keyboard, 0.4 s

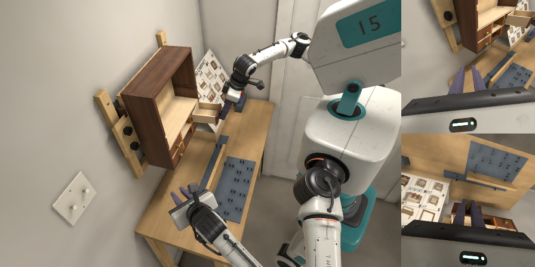R 16 722 824, -35 93 9, -25 0 -97, 15. L -157 731 459, -45 53 72, 85 0 53, 22. Base. Camera 1040, -8 70 71, 99 11 0

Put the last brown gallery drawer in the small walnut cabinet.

R> a11 w4 e1 x15
